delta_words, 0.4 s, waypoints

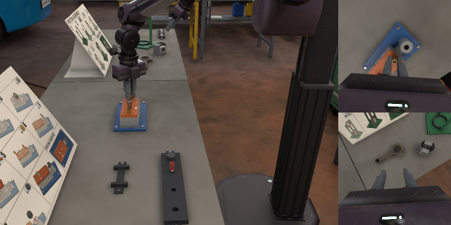R 6 376 1621, -50 84 22, 40 0 92, 45. L -138 500 1103, 0 100 1, 78 0 62, 12. Base. Camera 576, 0 46 89, 100 0 0

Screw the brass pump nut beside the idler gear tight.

R right 0 tipaway 0 L down 1 near 2 cw 49 close 12 B500500500
